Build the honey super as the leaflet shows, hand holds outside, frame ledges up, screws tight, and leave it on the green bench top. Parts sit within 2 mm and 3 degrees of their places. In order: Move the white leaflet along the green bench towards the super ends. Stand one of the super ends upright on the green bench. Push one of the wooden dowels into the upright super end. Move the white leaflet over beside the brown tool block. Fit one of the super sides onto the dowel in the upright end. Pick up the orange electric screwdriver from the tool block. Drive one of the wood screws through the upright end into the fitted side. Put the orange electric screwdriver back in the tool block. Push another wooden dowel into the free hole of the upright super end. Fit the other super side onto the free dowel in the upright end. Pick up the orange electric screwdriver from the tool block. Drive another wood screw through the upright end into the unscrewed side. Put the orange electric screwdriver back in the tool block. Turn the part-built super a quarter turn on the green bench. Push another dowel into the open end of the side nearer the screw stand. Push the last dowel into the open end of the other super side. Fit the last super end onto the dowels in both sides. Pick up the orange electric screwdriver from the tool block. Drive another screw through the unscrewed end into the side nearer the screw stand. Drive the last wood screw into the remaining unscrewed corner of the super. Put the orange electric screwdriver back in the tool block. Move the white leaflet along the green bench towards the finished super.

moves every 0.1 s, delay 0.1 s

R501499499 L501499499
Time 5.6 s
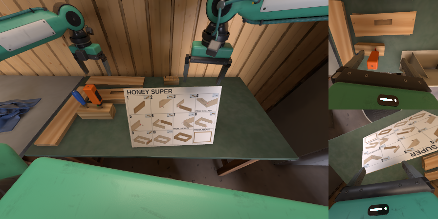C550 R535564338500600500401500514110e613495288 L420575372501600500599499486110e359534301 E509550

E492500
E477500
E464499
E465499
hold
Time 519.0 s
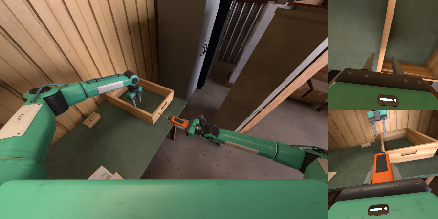C550 R519651349416527548550500587042e639606274 L451649391500600500550500587048e391573321 E500550

R499498498
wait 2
B500500502
B501499508
B503498517
B505497527
R499499499 B506496537
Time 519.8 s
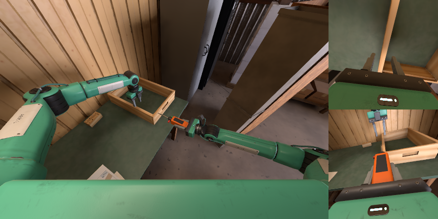C550 R519650349416527548550500587042e639606275 L451648391500600500550500587048e391574322 E500550

B507495546
B509494554
B510493562
B511493568
B512492573
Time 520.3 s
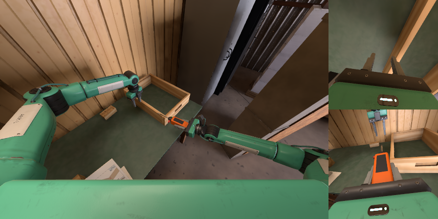C550 R519651349416527548550500587042e638606279 L451649391500600500550501587048e388573319 E500550

B513492576
B513491581
B514491583
B514491584
B514492582
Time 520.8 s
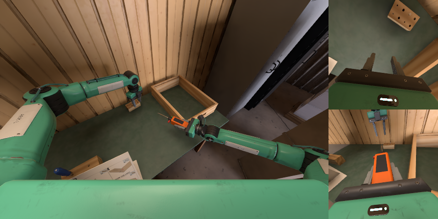C550 R519651349416527548550500587042e638606279 L451649391500600500550500587048e388573319 E500550

B514492582
B513492579
B512492575
B511492571
B511493564
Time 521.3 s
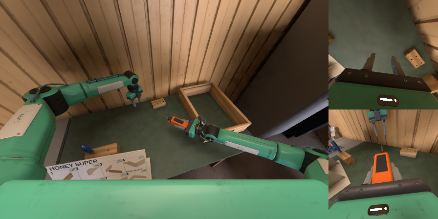C550 R519651349416527548550500587042e639606274 L451649390500600500550501587048e391573321 E500550

B510494559
B508495551
B506495542
B505496533
B504497524
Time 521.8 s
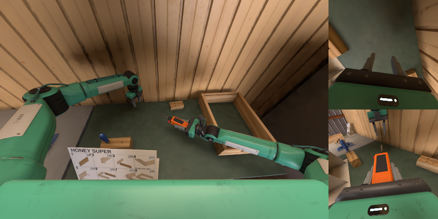C550 R519651349416527548550500587042e639606275 L451649390500600500550500587048e390573320 E500550

B503499515
hold
hold
hold
R503495509502500493500
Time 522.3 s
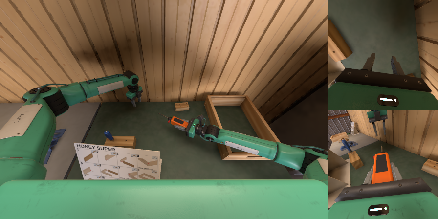C550 R519651349416527548550500587042e639606274 L451649390500600500550500587048e391573321 E500550

R505492520503499486500
R506490525504499482500
R506490524504499482500
R507488523503498482500
R507488522503497483500e496471531
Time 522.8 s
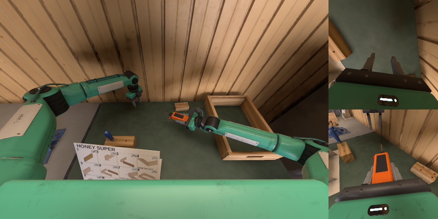C550 R522647360425545549546482587042e638598284 L451649391500600500550501587048e391573321 E500550

R507488522503497483500
R507488523502496482500
R507487523501496482500
R508487523501496483500
R507488521501495483500
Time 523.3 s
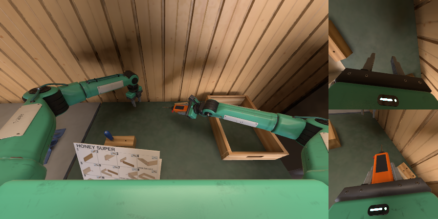C550 R526642373440566546531466589042e635584298 L451648390500600500550501587048e391573321 E500550

R508487522501494482500
R507487522500494483500e483476525
R508487522500494483500e482476524
R508487522500494483500
R508487522499493483500
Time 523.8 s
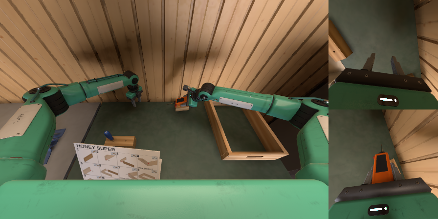C550 R530637384457580541511459591042e628574308 L451649390500600500550500587048e391573321 E500550

R508486522498493484500
R508486522498493484500
R508487522497493484500
R508487522497492484500
R508488522497492484500
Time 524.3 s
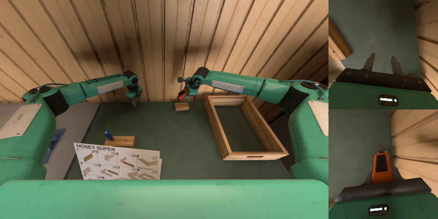C550 R535631398481593533485464592042e614563320 L451648390500600500550500587048e391573321 E500550

R509488523496492484500
R509488523495492485500
R509490523495492485500
R508492523494491485500
R509494523494491485500
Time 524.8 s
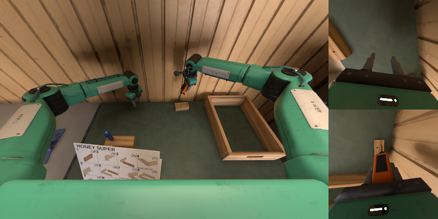C550 R540627409502597524464478591042e601557327 L451648390500600500550500587048e391573321 E500550

R509499523493492486500
R509506522493492487500
R505518513496495492500
R502527504499498496500
R502522499
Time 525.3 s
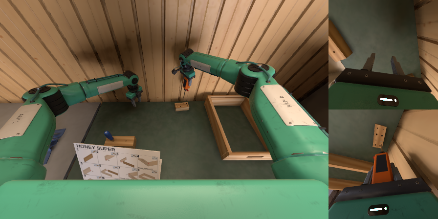C550 R544629421521597514449499586042e579559333 L451649390500600500550500587048e391573321 E500550

R502509498
R501503497
R500502497
hold
hold
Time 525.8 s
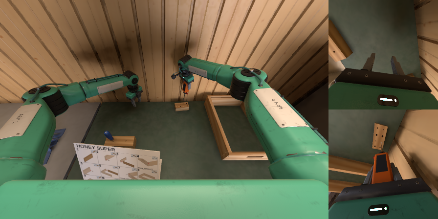C550 R544637421522596514449500586042e577563333 L451648390500600500550500587048e391573321 E500550

hold
hold
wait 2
R502505499
R503512499
R502510499500499499500
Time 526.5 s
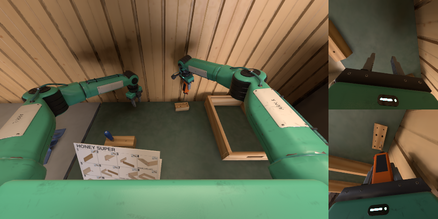C550 R544638421522597514449499586042e577563333 L451648390500600500550500587048e391573321 E500550

hold
R500497497500500500500
hold
hold
hold
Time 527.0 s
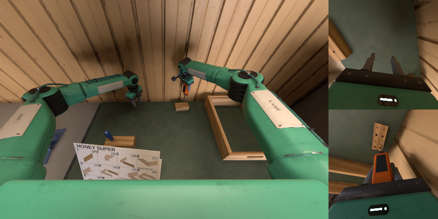C550 R544640421523596514448500586042e576565333 L451648390500600500550500587048e391573321 E500550

R500502498
R500505497
R500506497
R500504498
R500502498
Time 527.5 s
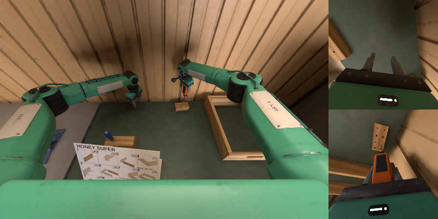C550 R544643421523596514448500586042e576566333 L451649390500600500550500587048e391573321 E500550

R500501498
R501502498
R501503498
hold
hold
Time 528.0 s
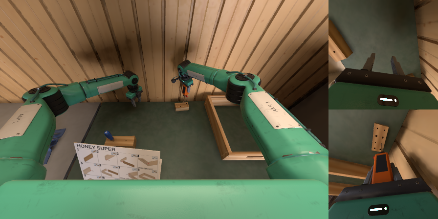C550 R544644422523596514448500586042e575567334 L451648390500600500550500587048e391573321 E500550

hold
hold
hold
hold
hold
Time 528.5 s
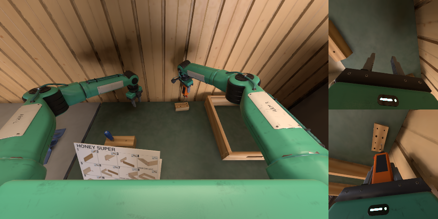C550 R544644422523596514448500586042e575567334 L451649390500600500550500587048e391573321 E500550

hold
hold
hold
hold
hold
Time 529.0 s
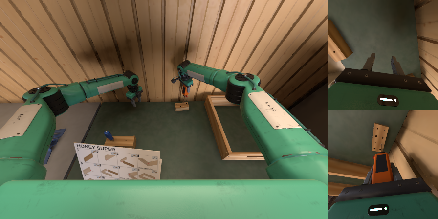C550 R544644422523596514448500586042e575567334 L451648390500600500550500587048e391573321 E500550

hold
hold
hold
R501500498
hold
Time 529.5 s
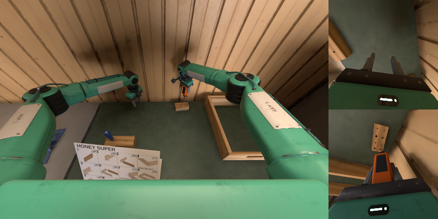C550 R544644421523596514448500586042e575567334 L451648390500600500550500587048e391573321 E500550

R501499498
R501497498
R501493498
R501488498
R501480498
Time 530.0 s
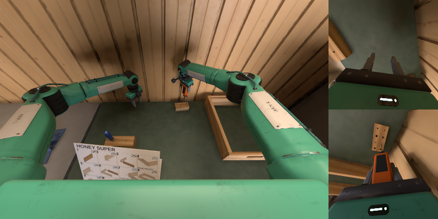C550 R544643421523596514448500586042e576566333 L451649390500600500550501587048e391573321 E500550

R500474498
R500469498
R500470498
R501479498
hold
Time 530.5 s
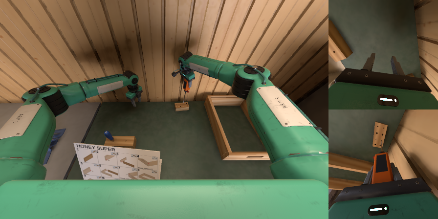C550 R544630421523596514448500586042e579559333 L451648390500600500550500587048e391573321 E500550

hold
hold
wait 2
R500483488
R500468478
R501460474
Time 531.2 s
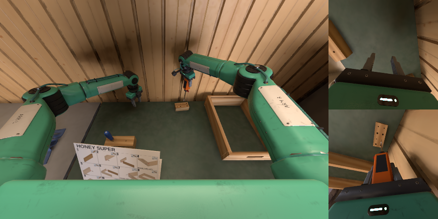C550 R544628419523596514448500586042e581558333 L451649390500600500550500587048e391573320 E500550

R501461473
R500462474
R500462475e515478494
R500463476e513477493
R500465477
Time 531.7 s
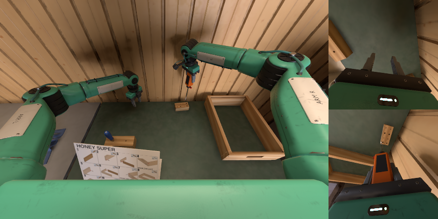C550 R544609407523596514448500585042e594546329 L451649390500600500550500587048e391573321 E500550

R500478484
R500490493
hold
hold
hold
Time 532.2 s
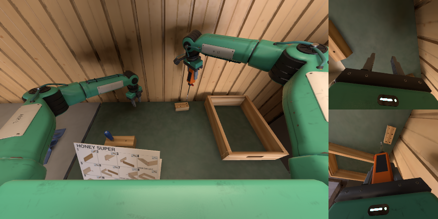C550 R544600401523596514448500586042e598540327 L451649390500600500550500587048e391573321 E500550

hold
B501498496
B501496487
B502492477
B503489468
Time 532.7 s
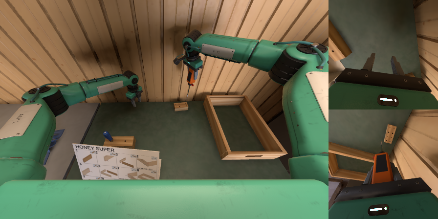C550 R545600401523596514448500586042e601540326 L452649390500600500550500587048e393573322 E500550

B504486459
B505483451
B505480443
B506478436
B506476430
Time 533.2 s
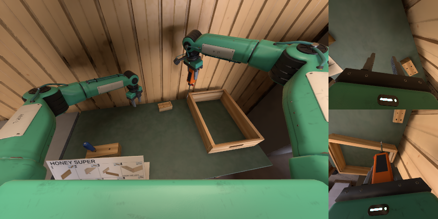C550 R545600401523596514448500586042e603540325 L451649390500600500550500587048e395573324 E500550

B506474425
B506473421
B507472417
B507471416
B507471416
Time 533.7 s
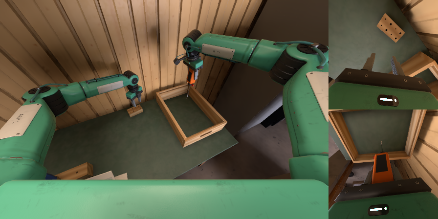C550 R544600401523596514448500586042e603540324 L451649390500600500550501587048e396573324 E500550

B507471416
B507472418
B506473421
B506474425
B506476430
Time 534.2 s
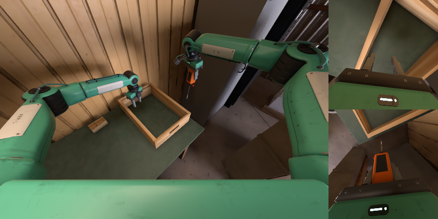C550 R544600401523596514448500586042e598540326 L451649390500600499550501587048e390573320 E500550

B506478436
B505480443
R499498498 B504484452
B503487460
B503489468
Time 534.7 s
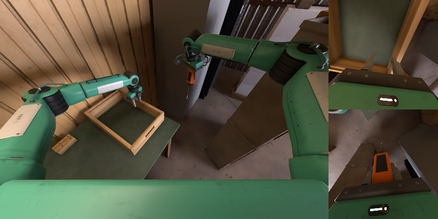C550 R544600401522597514448500586042e600540325 L451648390499600499550501587048e392573322 E500550

B502492478
B501496488
hold
hold
hold
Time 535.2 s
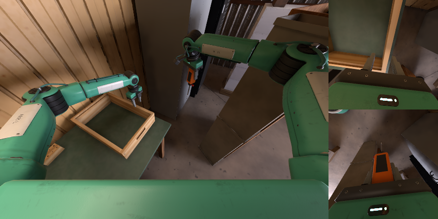C550 R544600401522597514448500586042e597540327 L451648390499600500550501587048e390573321 E500550

hold
hold
R500508490503504506500 L499510507500499500503
R499517482507507512500 L496521514500498500500
R500523478508509515500 L496528510
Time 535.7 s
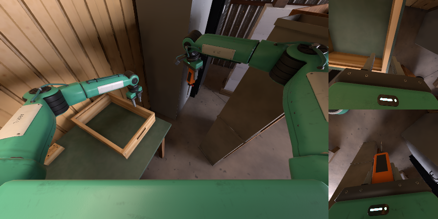C550 R544602400520597515450497587042e600541326 L451650392500600500549500587051e392574321 E500550

R500522477507509516500 L499525503
R499522477507509516500 L500516498501500500500
R499522477506509516500
R499522477505509517500
R500523477505509517500 L499499499
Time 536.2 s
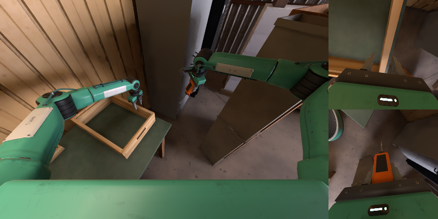C550 R543614389496596526469474591042e619550317 L450660394500600500548500588051e395580322 E500550

R500523478504508517500
R499524478504508517500
R499524478503508517500
R498525477502508517500
R498524477502507518500
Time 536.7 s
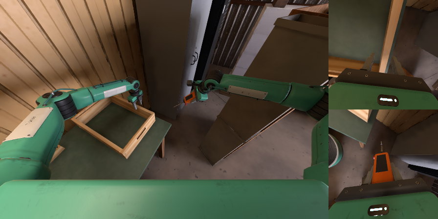C550 R543628378472589536494461592042e634563305 L450660395500600500548500588051e395580322 E500550

R498524478502507518500e517519476
R498525479501507518500
R497524479500506518500
R496525479500506518500
R495526480500506518500
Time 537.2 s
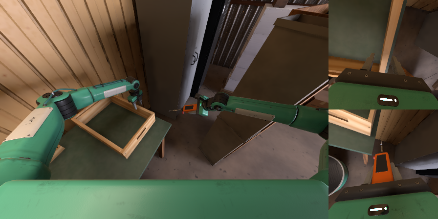C550 R542643366447573543521462590042e644577289 L450661395500600500548500588051e395580322 E500550

R494526480499505518500
R494526481499504519500
R493526482498504519500
R492527483497504519500
R489527484497503519500
